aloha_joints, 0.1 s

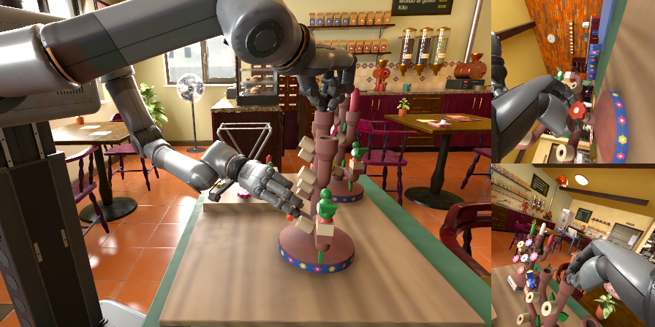R joints 71 17 -32 52 89 -50 -22, 744 95 317, 4 55 -83, 58 67 47, 0, tips 16 41 123, 24 52 125, 6 54 124, -13 41 61. L joints 13 8 -24 82 -24 -11 -10, 694 86 105, 84 17 -52, -43 78 -45, 28, tips 16 -23 123, 26 -71 125, 6 -64 124, -14 -43 56. Torso joints 712. Base. Camera 825 -409 369, -41 86 -31, 91 42 -2
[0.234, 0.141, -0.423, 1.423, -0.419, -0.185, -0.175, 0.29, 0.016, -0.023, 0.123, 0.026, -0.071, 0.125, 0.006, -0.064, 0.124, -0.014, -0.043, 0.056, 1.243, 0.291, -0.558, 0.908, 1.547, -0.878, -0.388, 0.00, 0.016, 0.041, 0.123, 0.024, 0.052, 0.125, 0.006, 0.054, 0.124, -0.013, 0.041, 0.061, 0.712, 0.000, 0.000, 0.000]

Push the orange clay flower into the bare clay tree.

[0.234, 0.144, -0.422, 1.417, -0.416, -0.186, -0.175, 0.14, 0.020, -0.055, 0.112, 0.024, -0.052, 0.120, 0.006, -0.051, 0.119, -0.013, -0.043, 0.056, 1.277, 0.250, -0.550, 0.789, 1.574, -0.893, -0.450, 0.00, 0.017, 0.044, 0.122, 0.024, 0.050, 0.124, 0.006, 0.050, 0.124, -0.013, 0.041, 0.060, 0.711, 0.000, 0.000, 0.000]
